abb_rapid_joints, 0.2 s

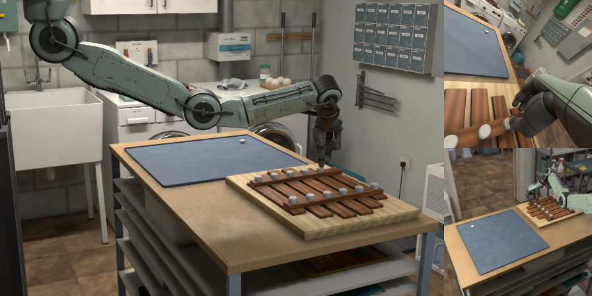R joints 11 57 46 32 -86 -63, 821 -25 79, 1 -2 -100, 58 81 -1, 23, tips 20 37 147, 31 78 150, 8 79 150, -13 49 80. Torso joints 621. Base. Camera 27 -1492 568, 30 92 -27, 95 -31 0
MoveAbsJ [10.9,56.7,46.4,32.3,-86.2,-62.7], vmax, fine, tool0;
g_MoveTo 22.8;
Set_thumb [19.6,36.6,147.3];
Set_index [30.5,78.3,149.8];
Set_middle [8.0,78.6,149.9];
Set_ring [-13.4,48.6,79.7];
Set_torso [620.9];
Set_base [0.0,0.0,0.0];

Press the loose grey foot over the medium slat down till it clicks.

MoveAbsJ [11.1,56.4,43.0,33.4,-83.4,-64.7], vmax, fine, tool0;
g_MoveTo 27.0;
Set_thumb [19.7,31.9,149.4];
Set_middle [8.0,78.7,149.9];
Set_ring [-13.4,48.6,79.9];
Set_torso [619.1];
Set_base [0.1,0.0,0.0];
